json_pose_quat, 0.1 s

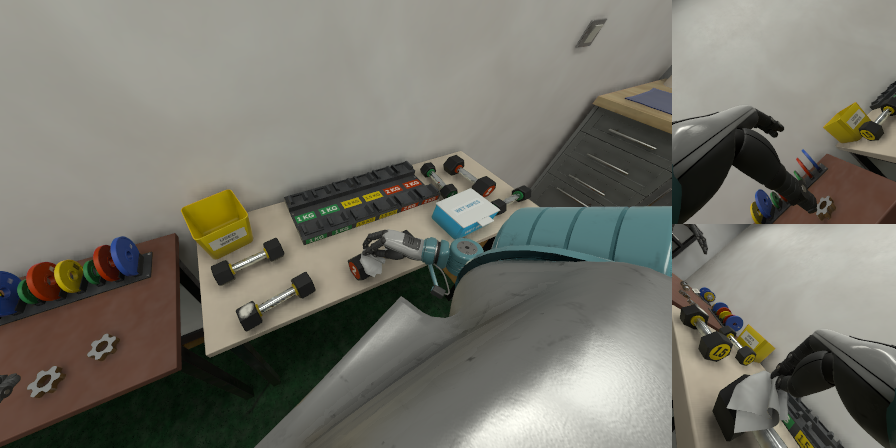R 318 -367 92, 64 31 -71, 64 30 71, 0, tips 12 43 124, 22 49 125, 4 52 128. L 422 261 186, 61 -43 -67, -55 38 -75, 96, tips 15 12 123, 21 -106 124, 4 -106 125. Base. Head -43 49. Camera 106 -53 622, 48 -45 -75, -68 -73 0
{"right": {"position": [0.318, -0.367, 0.092], "rotation": [0.203, 0.493, 0.782, 0.324], "gripper": 0.000, "thumb": [0.012, 0.043, 0.124], "index": [0.022, 0.049, 0.125], "middle": [0.004, 0.052, 0.128]}, "left": {"position": [0.422, 0.261, 0.186], "rotation": [0.186, -0.421, 0.810, -0.363], "gripper": 0.096, "thumb": [0.015, 0.012, 0.123], "index": [0.021, -0.106, 0.124], "middle": [0.004, -0.106, 0.125]}, "base": [0.000, 0.000, 0.000], "head": [-0.751, 0.852]}

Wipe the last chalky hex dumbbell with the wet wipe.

{"right": {"position": [0.321, -0.338, 0.121], "rotation": [0.198, 0.481, 0.789, 0.327], "thumb": [0.018, 0.068, 0.112], "index": [0.019, 0.029, 0.116], "middle": [0.005, 0.037, 0.120]}, "left": {"position": [0.421, 0.261, 0.186]}}
